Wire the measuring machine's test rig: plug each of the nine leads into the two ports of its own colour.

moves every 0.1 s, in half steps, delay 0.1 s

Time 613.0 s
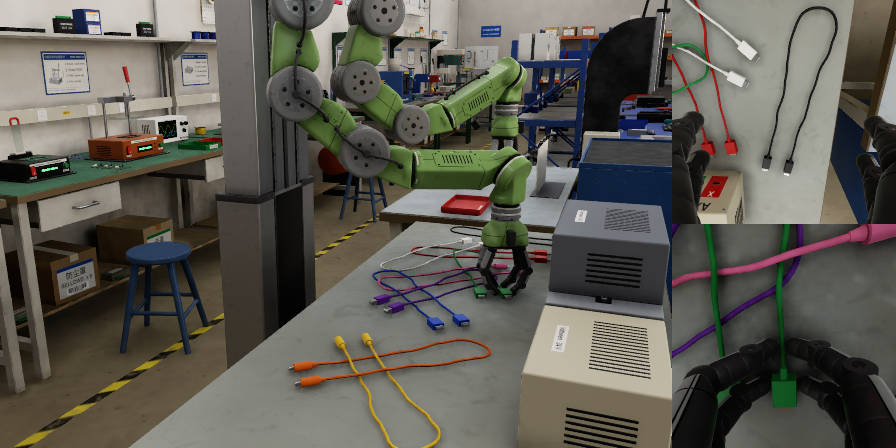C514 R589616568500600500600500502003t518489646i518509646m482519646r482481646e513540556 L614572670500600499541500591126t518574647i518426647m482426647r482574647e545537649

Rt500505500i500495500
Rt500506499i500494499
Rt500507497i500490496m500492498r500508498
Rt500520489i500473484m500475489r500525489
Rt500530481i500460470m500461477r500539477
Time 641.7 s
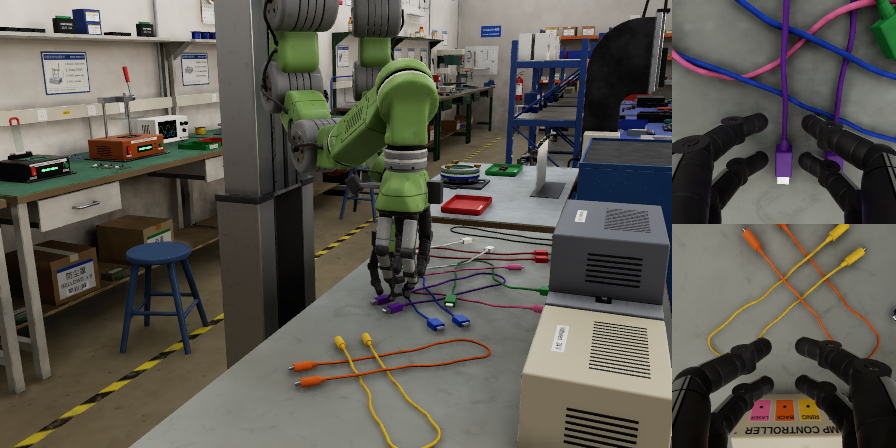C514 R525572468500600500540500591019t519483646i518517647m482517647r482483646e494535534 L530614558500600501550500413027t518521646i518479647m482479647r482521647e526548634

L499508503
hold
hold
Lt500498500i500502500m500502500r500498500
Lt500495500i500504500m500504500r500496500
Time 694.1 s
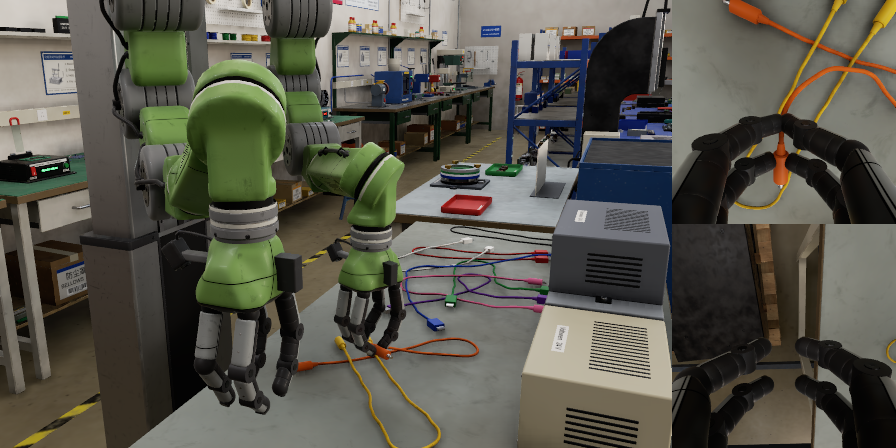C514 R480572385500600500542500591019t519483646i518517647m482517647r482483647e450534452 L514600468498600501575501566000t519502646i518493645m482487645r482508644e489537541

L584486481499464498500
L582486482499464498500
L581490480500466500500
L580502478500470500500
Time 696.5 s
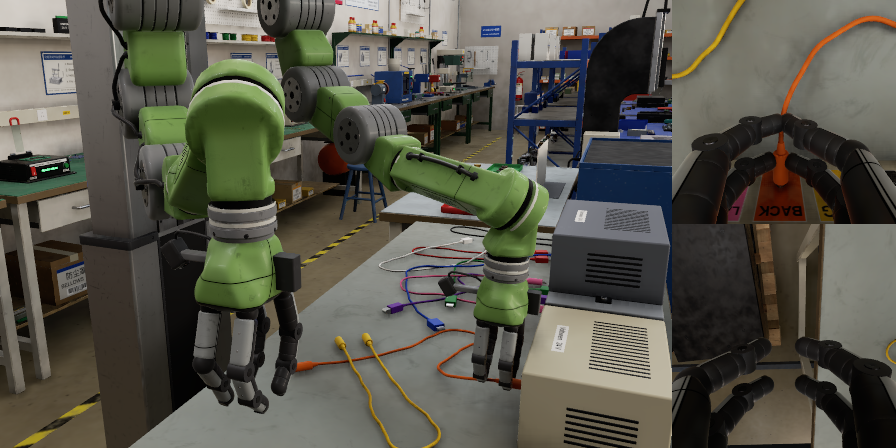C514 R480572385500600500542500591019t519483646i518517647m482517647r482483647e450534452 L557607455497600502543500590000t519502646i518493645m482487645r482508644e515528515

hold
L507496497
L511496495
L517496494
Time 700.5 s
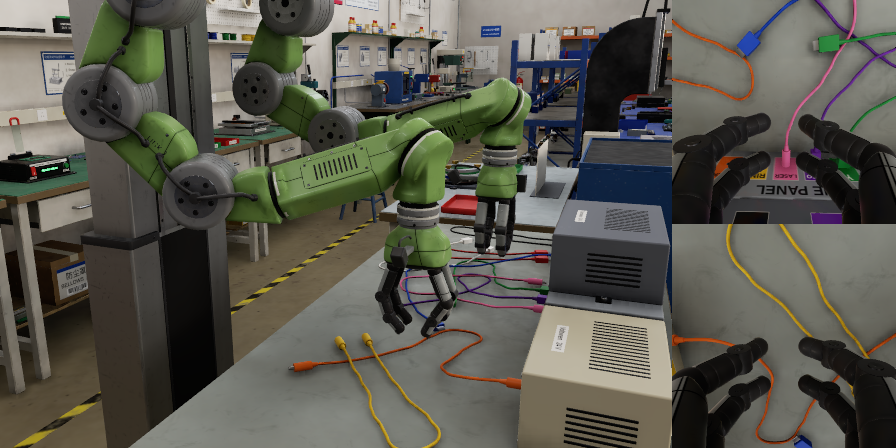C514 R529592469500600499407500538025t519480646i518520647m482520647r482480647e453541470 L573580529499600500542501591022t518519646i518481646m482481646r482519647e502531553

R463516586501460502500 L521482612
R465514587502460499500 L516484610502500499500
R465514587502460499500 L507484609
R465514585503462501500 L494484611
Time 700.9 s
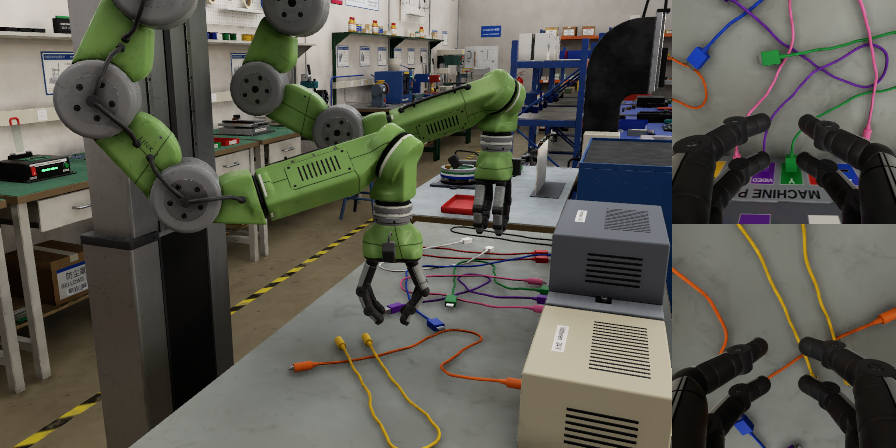C514 R521595487500600499400501510025t519480646i518520647m482520647r482480647e447543471 L577577552499600499542501591022t518519646i518481646m482481646r482519647e502530558

R466514582501462502500 L485482611
R470512567501468502500 L481482610501498497500
R477510550503476501500e501500502 L479484607e499506521
R488506526 L483488587
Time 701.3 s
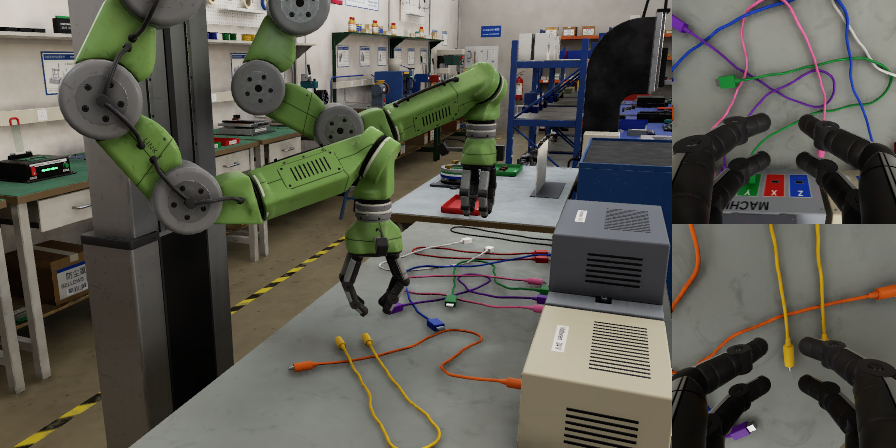C514 R515598502500600499401500485025t519480646i518520647m482520647r482480647e445544471 L574574575500600499542501591022t518519646i518481646m482481646r482519647e501530562

R495500509502496499500 L488490563
L494492534
hold
hold
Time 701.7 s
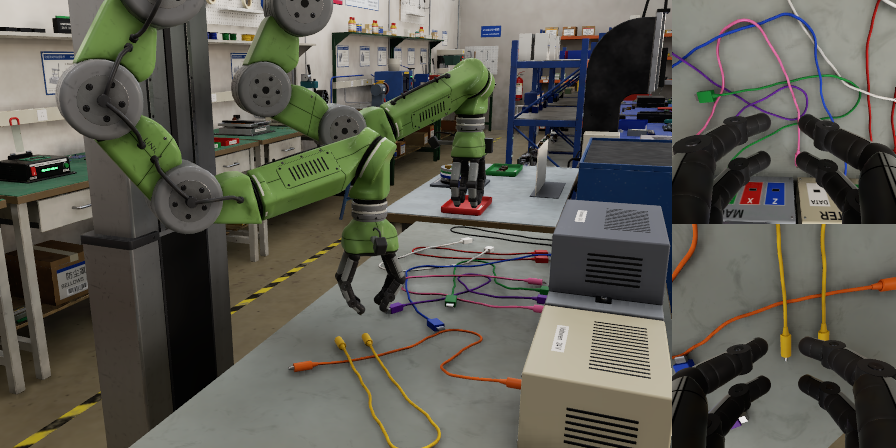C514 R514599505500600500402500481025t519480646i518520647m482520647r482480647e445544471 L573572587500600499541501591022t518519646i518481646m482481646r482519647e501530565

L496498497
R497500499
hold
hold
L496498497
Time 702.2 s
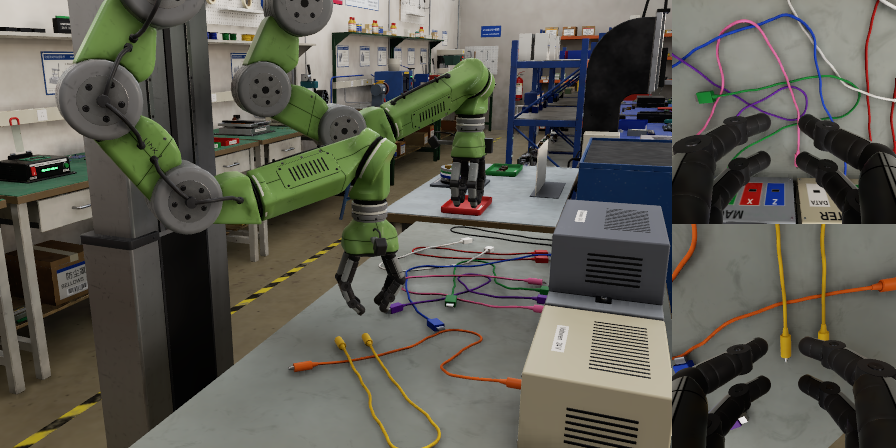C514 R514599505500600500402500482025t519480646i518520647m482520647r482480647e445544471 L572572587500600500542500591022t518519646i518481646m482481646r482519647e501530565

hold
hold
hold
R497522495496500500500
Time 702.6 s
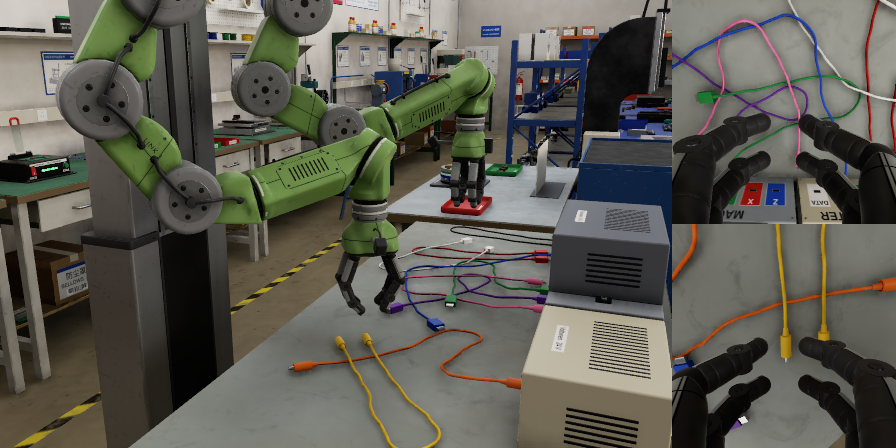C514 R514599505500600500402500482025t519480646i518520647m482520647r482480647e445544471 L572572586500600500542500591022t518519646i518481646m482481646r482519647e501530565

R497546488493500499500
R494560487492500497500
R496558491492502497500
R497552493
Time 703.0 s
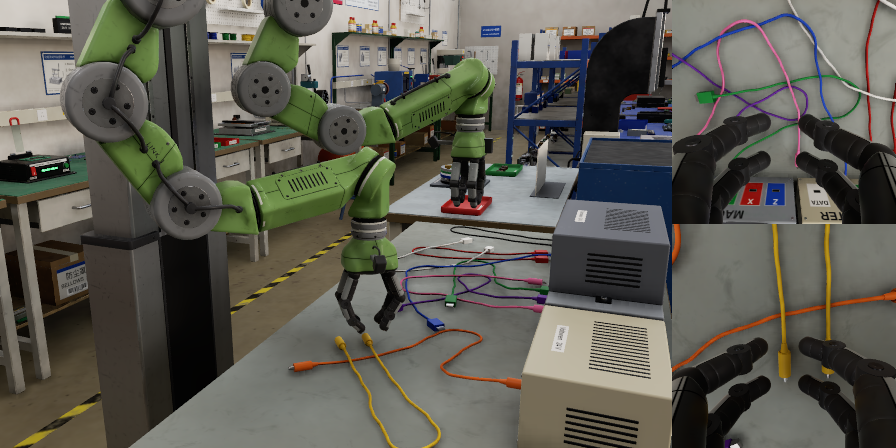C514 R514608503501600495402500482025t519480646i518520647m482520647r482480647e445546471 L572572586500600500542500591022t518519646i518481646m482481646r482519647e501530565

R498540496
R498530492
R499522487
hold
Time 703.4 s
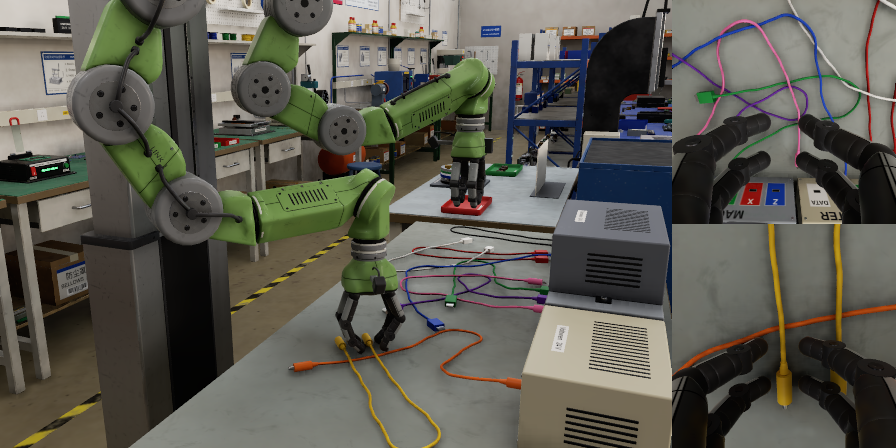C514 R514616502501600494402500482025t519480646i518520647m482520646r482481646e445548471 L572572586500600500542500591022t518519646i518481646m482481646r482519647e501530565

R496512491m500501501r500498501 L499498498
hold
hold
Rt500504500i500495500m500497501r500503501
hold
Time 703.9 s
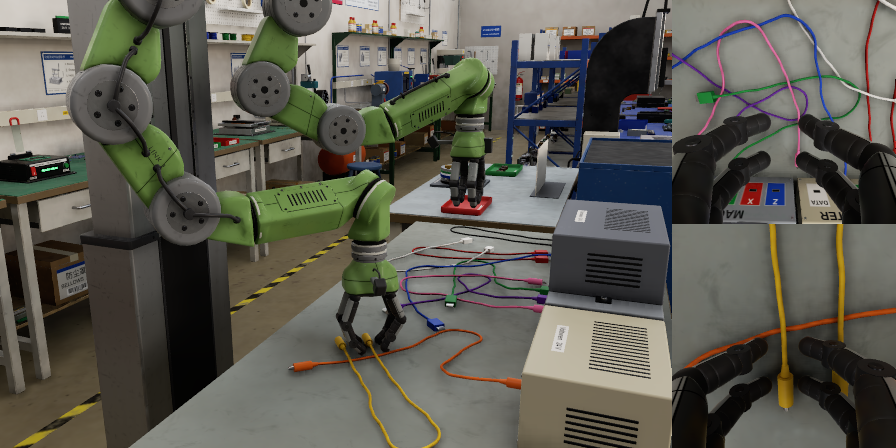C514 R514616501501600495402500482025t519480646i518520647m482519646r482481646e445548471 L572572586500600500541500591022t518519646i518481646m482481646r482519647e501530565

Rt500504500i500495500r500503501
Rt500505500i500495500m500496501r500504501
Ri500495500
Rt500504500i500495500m500496500r500504500
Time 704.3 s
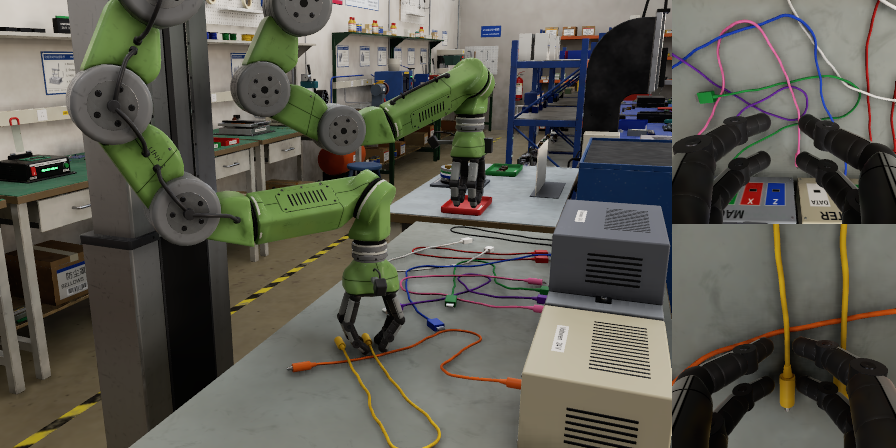C514 R515616501501600495402501482013t519485646i518514647m482517646r482484646e445548471 L572572586500600500542500591022t518519646i518481646m482481646r482519647e501530565

Rt500505500i500495500m500496500r500505500
Ri500495500m500496500r500505500
Rt500504501i500495500m500496501
Rt500505501i500494500r500499501
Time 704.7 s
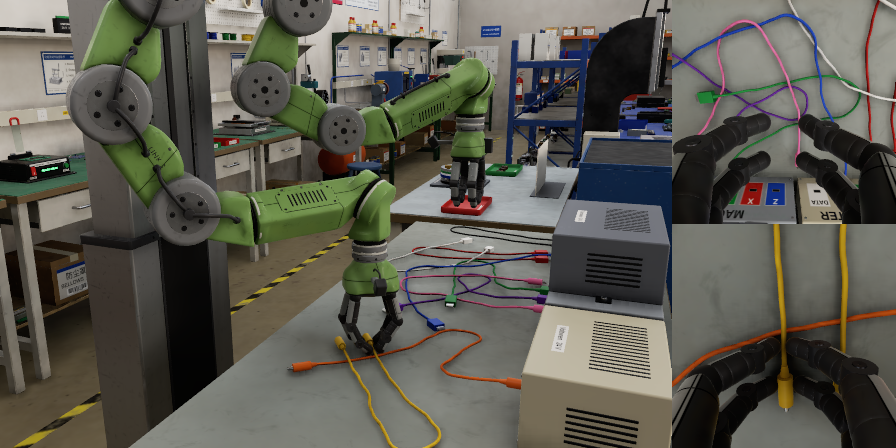C514 R515616501502600495402501482003t519491646i518509647m482515646r482487646e444548471 L572572586500600500542500591022t518519646i518481646m482481646r482519647e501530565

Rt500505500i500494500m500501501
Rt500507499i500493499r500499500
Rt500504498i500495498m500499500r500502500
Rt500516492i500478488m500482492r500518492
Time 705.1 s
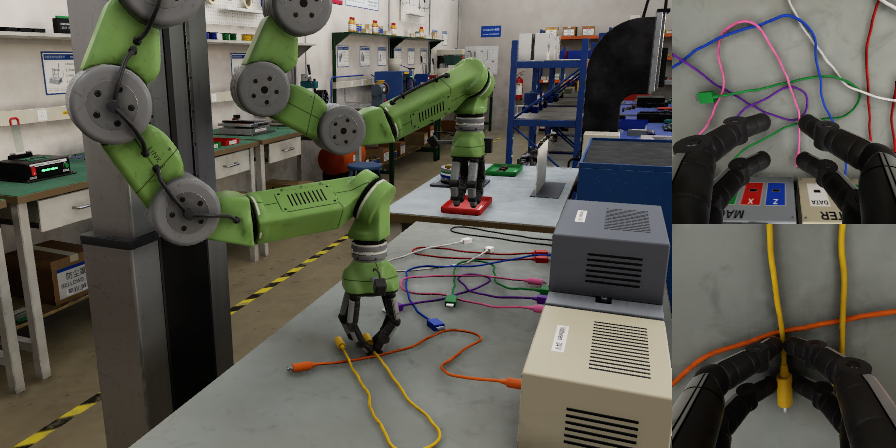C514 R515616501501600495402501482000t519492648i518508648m482514646r482486646e444548471 L572572586500600500542500591022t518519646i518481646m482481646r482519647e501530565

Rt500527483i500463475m500467481r500534481
Rt500534477i500455464m500458471r500542471
Rm500459472
Ri500459467m500459473
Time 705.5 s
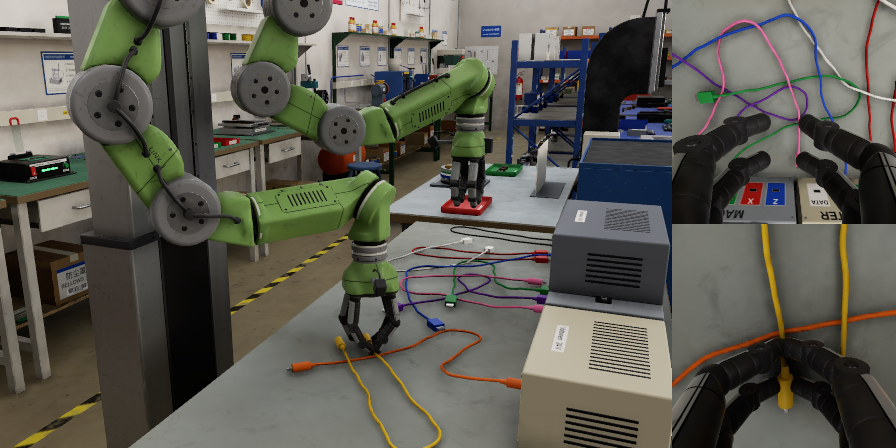C514 R515616501501600494402500482000t519496646i518504646m482512645r482490645e445548471 L572572586500600500541500591022t518519646i518481646m482481646r482519647e501530565

R496500495500500500500r500539473
R496482495503500501500m500460473
R496460497505500502500
R500440500505500502500
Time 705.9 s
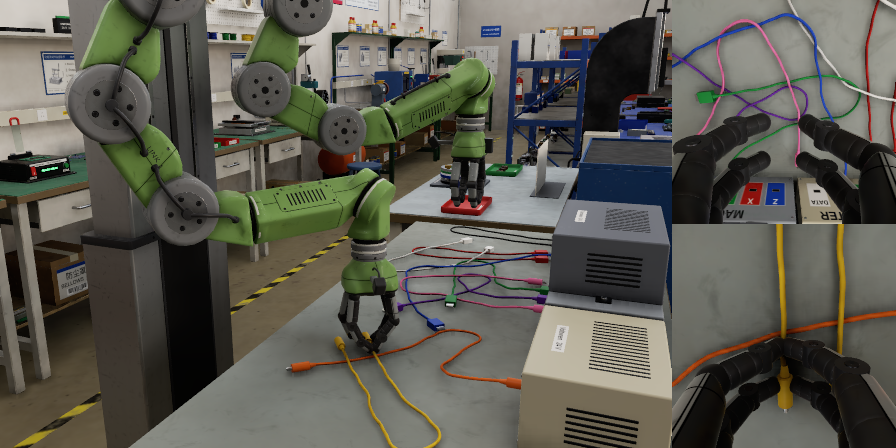C514 R514614500501600496402500482000t519496646i518505646m482511645r482489645e444548471 L572572586500600500541500591022t518519646i518481646m482481646r482519647e501530565

R497442499505500502500
R497450499504500500500
R497468499503500501500
hold
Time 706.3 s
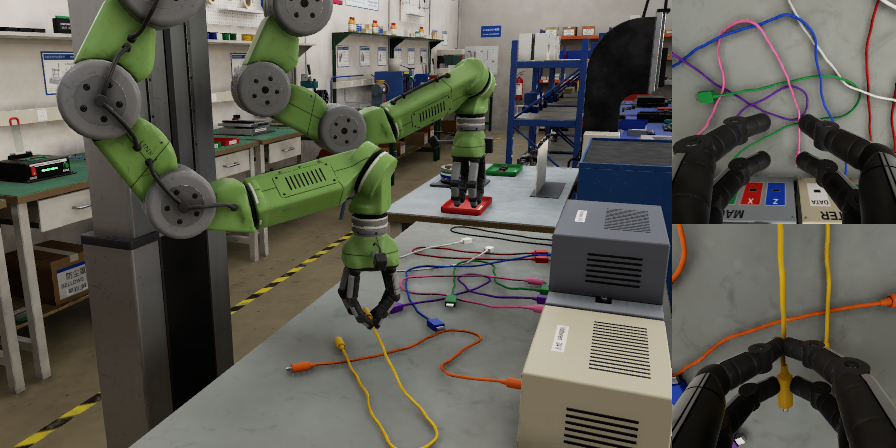C514 R514604501500600499402500482000t519496646i518505646m482511645r482489645e443545470 L572572586500600500542500591022t518519646i518481646m482481646r482519647e501530565

hold
hold
hold
hold
hold
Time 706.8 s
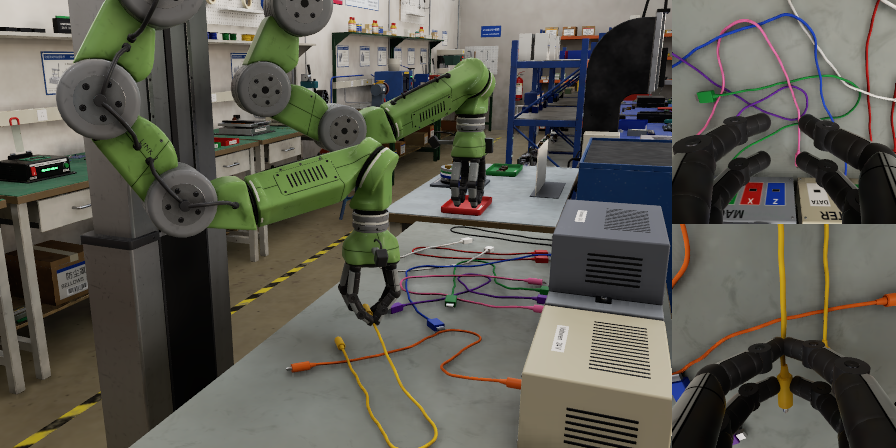C514 R514602500500600499402500482000t519496646i518505647m482511645r482489645e444544471 L572572586500600500541500591022t518519646i518481646m482481646r482519647e501530565

R496500497
hold
hold
Ri500458466
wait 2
R497500499500534500500
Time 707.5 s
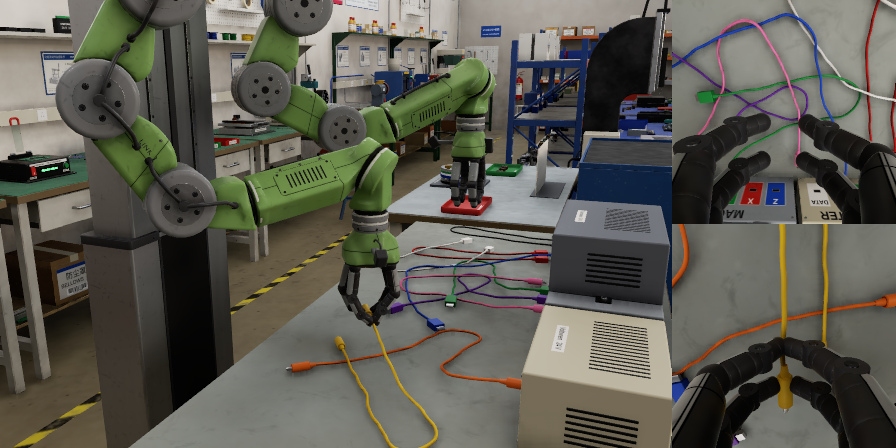C514 R514602500500600499402500482000t519496646i518505647m482511645r482489645e443544470 L572572586500600500541500591022t518519646i518481646m482481646r482519647e501530565

R497500499500568500500
R497498499500584500500
R497500499500584500500
R497500499501584497500
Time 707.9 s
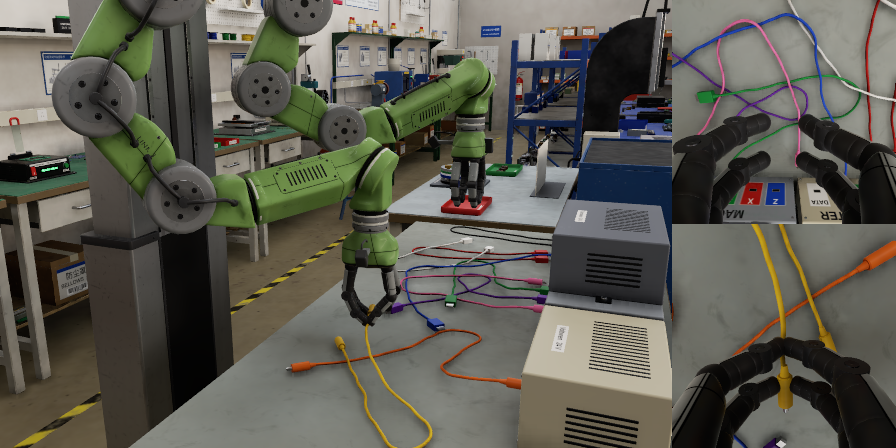C514 R514602500499600499402499520000t519496646i518505647m482511645r482489645e443543470 L572572586500600500541500591022t518519646i518481646m482481646r482519647e501530565

R497500499499586498500
R497498499500586500500
R498498501500584500500
R498498501500584500500
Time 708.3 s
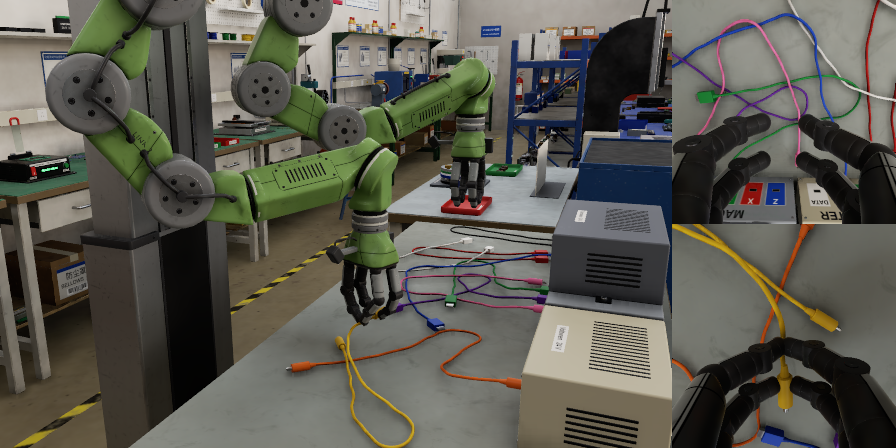C514 R514602500500600500437500578000t519496646i518505647m482511645r482489645e443541470 L572572586500600500541500591022t518519646i518481646m482481646r482519647e501530565

R501500497500582500500
R517496483500562500500
R535492466500540500500
R555488452501534502500
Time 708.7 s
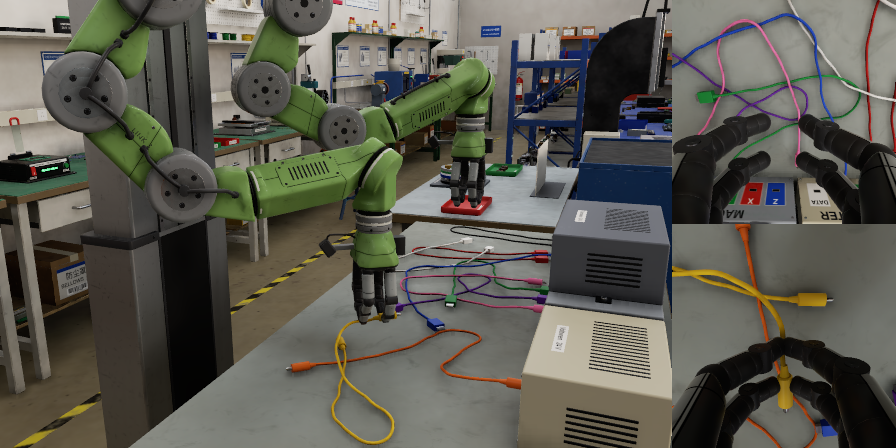C514 R516602498499600500482500598000t519496646i518505647m482511645r482489645e444539471 L572572586500600500541500591022t518519646i518481646m482481646r482519647e501530565

R566488443499536503500
R572486438499538503500
R572486436499540503500
R572484436500540500500e566492496
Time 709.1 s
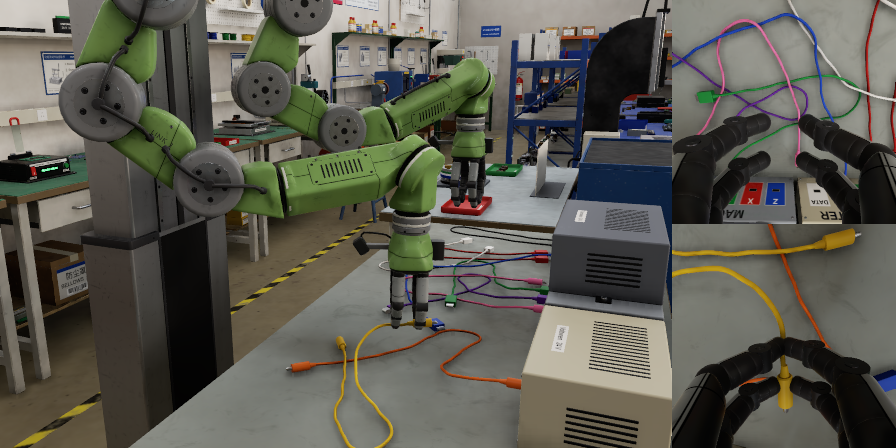C514 R531599486497600500508500600000t519496646i518505647m482511645r482489645e455538472 L572572586500600500541500591022t518519646i518481646m482481646r482519647e501530565

R571486438500540500500e569490492
R569496439498538501500
R570506441498532501500
R560528454500520500500
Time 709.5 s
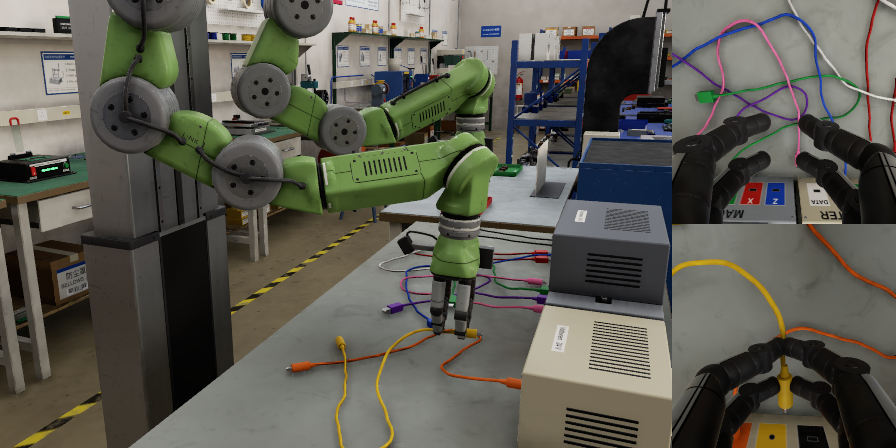C514 R546598474495600502536500593000t519496646i518505647m482511645r482489645e469535471 L572572586500600500541500591022t518519646i518481646m482481646r482519647e501531565

R552544469
R539544480499502498500
R533530485
R518514492
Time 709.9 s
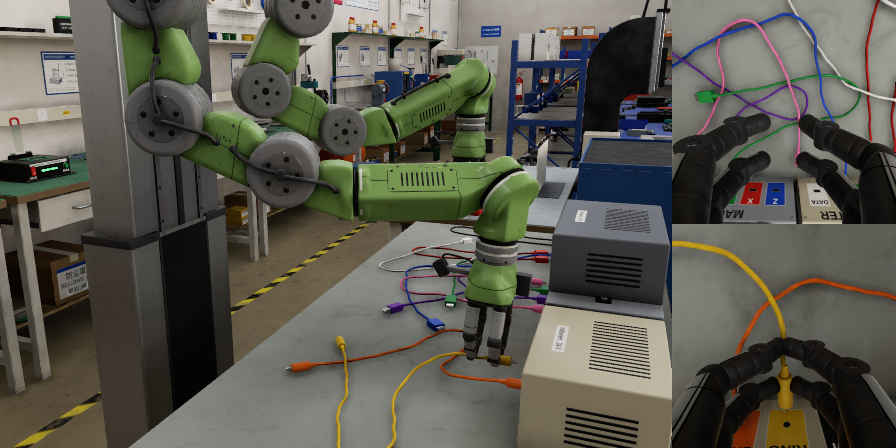C514 R555605468494600502542500591000t519496646i518505647m482511645r482489645e482534469 L573572586500600500541500591022t518519646i518481646m482481646r482519647e501531565

hold
hold
hold
hold
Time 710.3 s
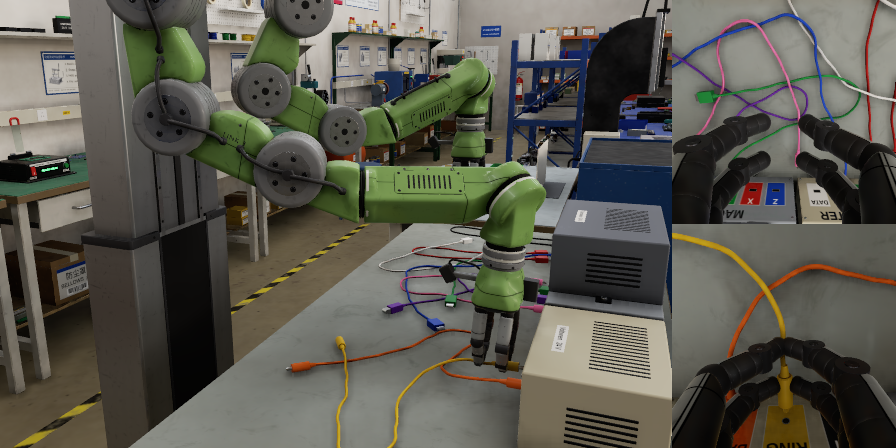C514 R558607467495600502542500591000t519496646i518505647m482511645r482489645e484534468 L572572586500600500541500591022t518519646i518481646m482481646r482519647e501531565

hold
R505500496e511486499
R512500492e519482498
R514500491e521490497 Le500496500
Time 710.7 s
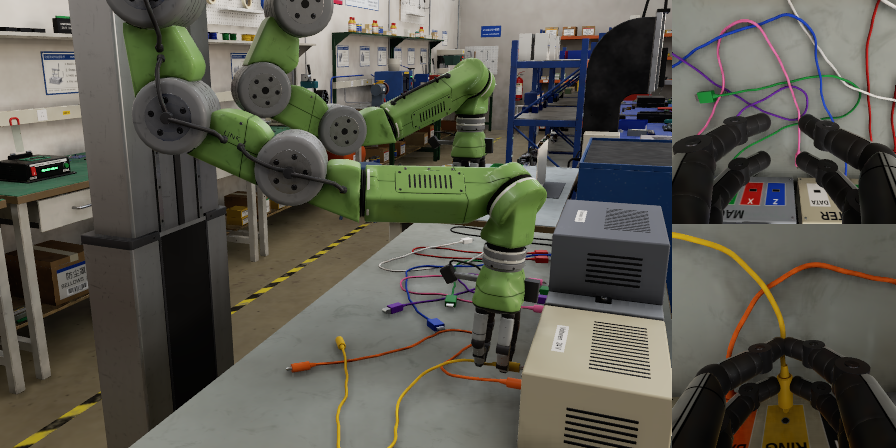C514 R559607466495600502542500591000t519496646i518505647m482511645r482489645e485533468 L572572586500600500542500591022t518519646i518481646m482481646r482519647e501530565

R510500493
R510498493
R512498492
hold
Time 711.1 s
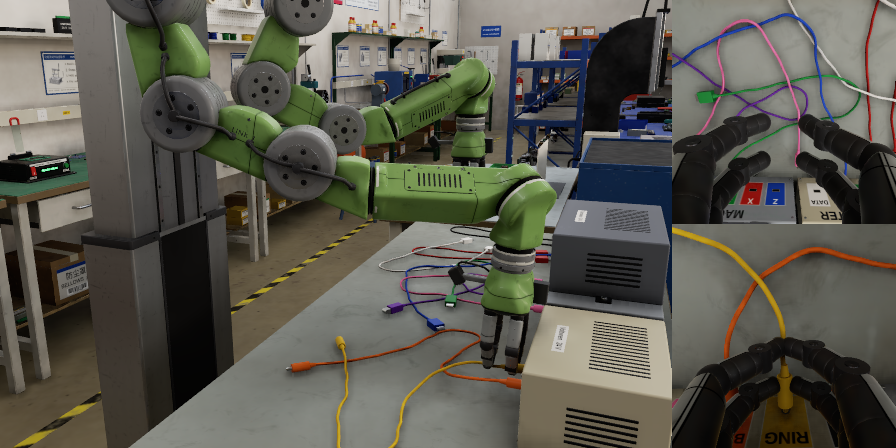C514 R561608465495600502542500591000t519496646i518505647m482511645r482489645e488531468 L572572586500600500541500591022t518519646i518481646m482481646r482519647e501530565

hold
hold
R509496496
R511494495
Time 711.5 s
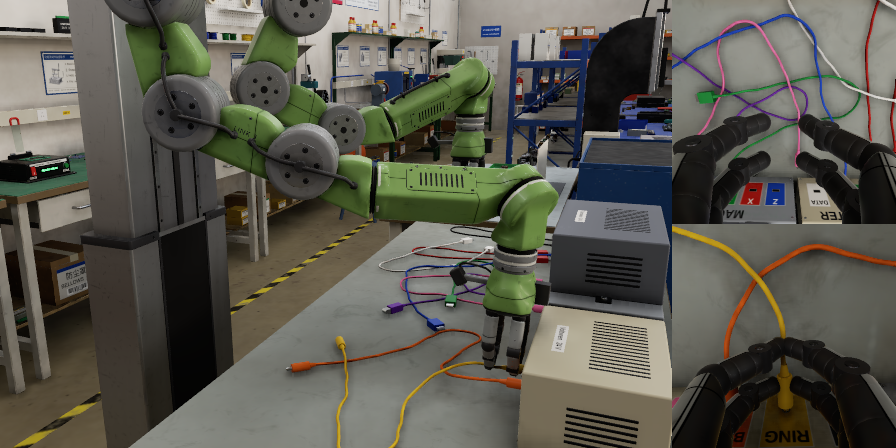C514 R562608465495600502541500591000t519496646i518505647m482511645r482489645e489531467 L572572586500600500541500591022t518519646i518481646m482481646r482519647e501530565

R516494492
R522494490
R522494490
hold
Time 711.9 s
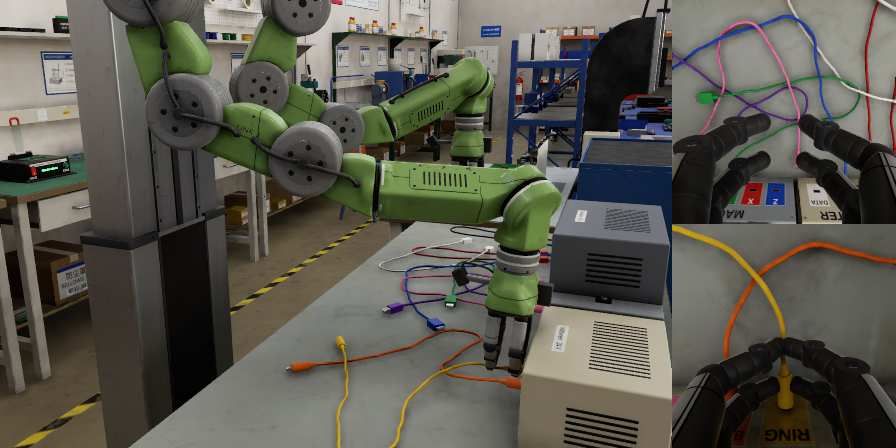C514 R562608465494600502541501591000t519496646i518505647m482511645r482489645e491530467 L572572587500600500542500591022t518519646i518481646m482481646r482519647e501530565

hold
R514496493
R505496497
R498496501
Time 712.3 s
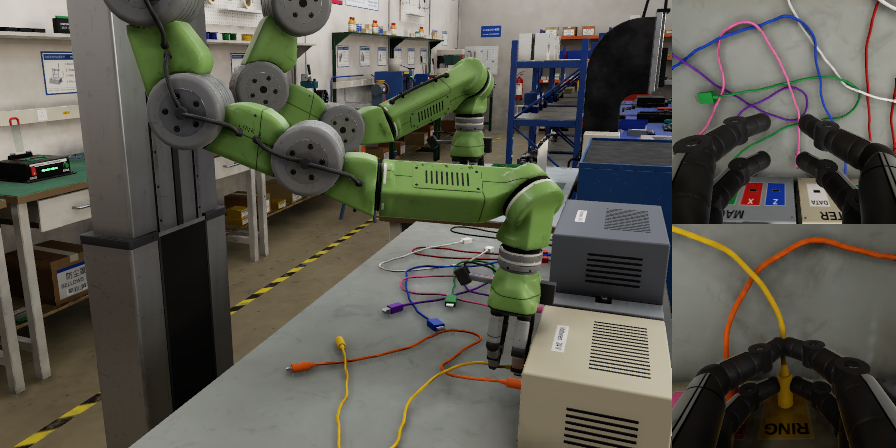C514 R563607464494600502541500591000t519496646i518505647m482511645r482489645e492530467 L572572586500600500541500591022t518519646i518481646m482481646r482519647e501530565

R496498502
hold
hold
hold
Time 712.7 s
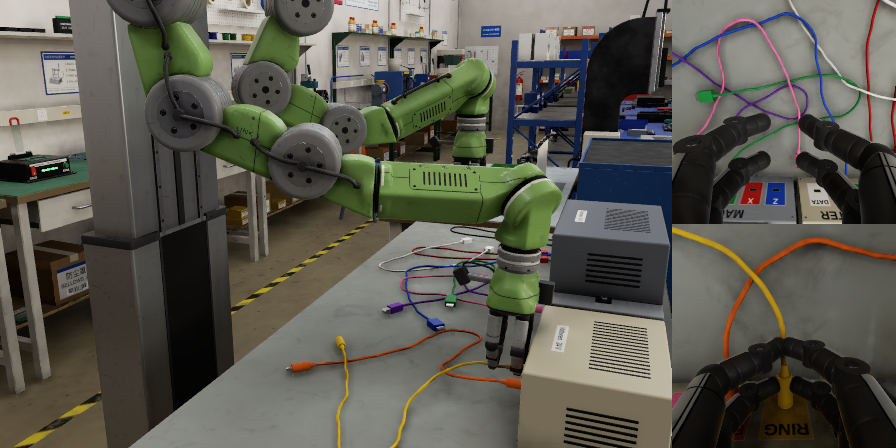C514 R563607465495600502542500591000t519496646i518505647m482511645r482489645e490531467 L573572586500600500542500591022t518519646i518481646m482481646r482519647e501530565

hold
R500498500t500527481i500461470m500463476r500537476
Rt500512491i500479486m500478489r500522489
Rt500494498i500502497m500498499r500502499
Rt500488501i500512500m500505502r500494502
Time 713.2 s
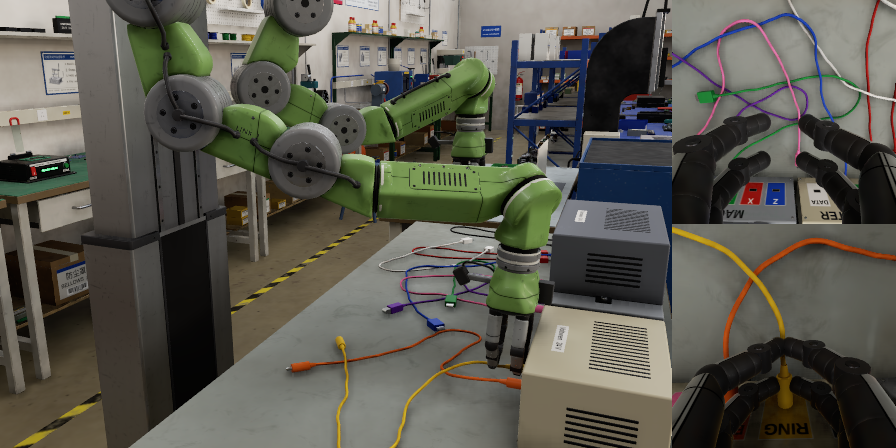C514 R563607465495600502542500591000t519495646i518505646m482512645r482489645e490531467 L572572586500600500541500591022t518519646i518481646m482481646r482519647e501530565

Rt499487501i500514501m500506501r500494501
R497496499t499490502m500506501r500495501
R494476501t500497501i500505501m500503501
R489452501t500501500r500499500
